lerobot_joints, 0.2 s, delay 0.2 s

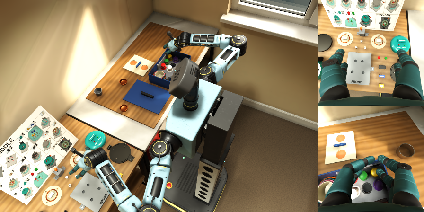R joints 74 110 -80 123 -114 45 -52, 456 -498 138, 68 -16 -71, -23 -97 0, 6, tips 19 1 127, 19 22 131, -19 20 131, -19 -30 132. L joints 83 115 -67 136 -94 67 -60, 402 416 212, 61 5 -79, 9 -100 0, 112, tips 19 66 131, 19 -66 131, -19 -66 131, -19 66 131. Torso joints 617. Base. Camera -213 603 1316, 34 -47 -82, -87 -50 -7
{"right_j1.pos": 74.5, "right_j2.pos": 110.4, "right_j3.pos": -79.5, "right_j4.pos": 123.0, "right_j5.pos": -113.7, "right_j6.pos": 45.3, "right_j7.pos": -51.6, "right_grip.pos": 5, "right_thumb_x.pos": 18.7, "right_thumb_y.pos": 0.7, "right_thumb_z.pos": 126.7, "right_index_x.pos": 18.6, "right_index_y.pos": 22.4, "right_index_z.pos": 131.1, "right_middle_x.pos": -18.6, "right_middle_y.pos": 19.7, "right_middle_z.pos": 131.3, "right_ring_x.pos": -18.6, "right_ring_y.pos": -29.9, "right_ring_z.pos": 131.7, "left_j1.pos": 83.5, "left_j2.pos": 114.6, "left_j3.pos": -66.7, "left_j4.pos": 135.8, "left_j5.pos": -93.7, "left_j6.pos": 66.6, "left_j7.pos": -59.6, "left_grip.pos": 100, "left_thumb_x.pos": 18.6, "left_thumb_y.pos": 66.1, "left_thumb_z.pos": 131.0, "left_index_x.pos": 18.6, "left_index_y.pos": -66.1, "left_index_z.pos": 131.0, "left_middle_x.pos": -18.6, "left_middle_y.pos": -66.1, "left_middle_z.pos": 131.0, "left_ring_x.pos": -18.6, "left_ring_y.pos": 66.1, "left_ring_z.pos": 131.0, "t1.pos": 616.8, "forward.pos": 0.0, "left.pos": 0.0, "turn_left.pos": 0.0}

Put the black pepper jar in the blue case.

{"right_j1.pos": 80.1, "right_j2.pos": 108.0, "right_j3.pos": -87.0, "right_j4.pos": 96.7, "right_j5.pos": -74.8, "right_j6.pos": 39.7, "right_j7.pos": -108.8, "right_grip.pos": 5, "right_thumb_x.pos": 18.7, "right_thumb_y.pos": 0.9, "right_thumb_z.pos": 126.6, "right_index_x.pos": 18.6, "right_index_y.pos": 22.3, "right_index_z.pos": 131.0, "right_middle_x.pos": -18.6, "right_middle_y.pos": 19.8, "right_middle_z.pos": 131.3, "right_ring_x.pos": -18.6, "right_ring_y.pos": -29.6, "right_ring_z.pos": 131.6, "left_j1.pos": 83.4, "left_j2.pos": 114.6, "left_j3.pos": -66.9, "left_j4.pos": 135.8, "left_j5.pos": -93.9, "left_j6.pos": 66.4, "left_j7.pos": -59.6, "left_grip.pos": 100, "left_thumb_x.pos": 18.6, "left_thumb_y.pos": 66.1, "left_thumb_z.pos": 131.0, "left_index_x.pos": 18.6, "left_index_y.pos": -66.1, "left_index_z.pos": 131.0, "left_middle_x.pos": -18.6, "left_middle_y.pos": -66.1, "left_middle_z.pos": 131.0, "left_ring_x.pos": -18.6, "left_ring_y.pos": 66.2, "left_ring_z.pos": 131.0, "t1.pos": 617.8, "forward.pos": 0.1, "left.pos": 0.1, "turn_left.pos": 0.0}
